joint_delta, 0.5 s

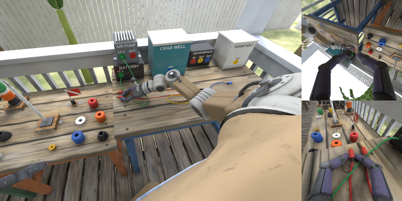R joints 30 28 -4 58 -56 -8 104, 570 -289 833, 65 56 -51, 65 -76 0, 14, tips 0 -15 147, 0 15 147. L joints 81 54 -67 145 -55 -8 65, 314 82 1056, 26 -73 -63, 49 66 -57, 27, tips 0 22 146, 0 -21 146. Torso joints 511. Base. Head -42 48. Camera 78 -53 1379, 49 -45 -74, -67 -74 0

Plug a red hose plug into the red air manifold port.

R501499499497501499499486t500536479i500453466 L500500500499500501499501t500500500i500500500
